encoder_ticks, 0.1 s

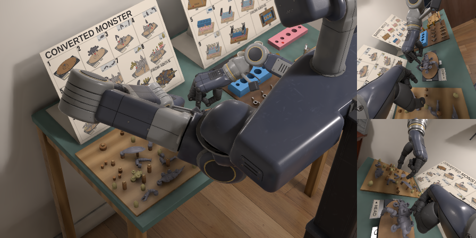R joints 67 27 -81 93 71 -60 -52, 462 -84 77, 11 31 -94, 48 81 32, 0, tips 21 44 80, 18 48 124, 6 44 74, -10 40 66, -23 39 60. L joints 29 101 -130 105 65 -14 35, 428 42 114, 0 0 -100, -50 87 0, 27, tips 15 -17 125, 15 -76 125, 7 -43 74, -10 -40 66, -22 -39 60. Torso joints 648. Base. Camera -402 787 1345, 50 -46 -73, -66 -75 1
2809,2353,1130,3111,2851,1363,1460,0,21,44,80,18,48,124,6,44,74,-10,40,66,-23,39,60,2382,3202,570,3243,2782,1890,2449,27,15,-17,125,15,-76,125,7,-43,74,-10,-40,66,-22,-39,60,648,0,0,2048

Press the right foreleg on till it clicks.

2808,2353,1131,3111,2851,1363,1460,0,21,44,80,17,48,125,6,44,74,-10,40,67,-23,39,60,2382,3201,570,3243,2781,1889,2450,27,15,-17,125,15,-76,125,7,-43,73,-10,-40,66,-21,-39,59,648,0,0,2048
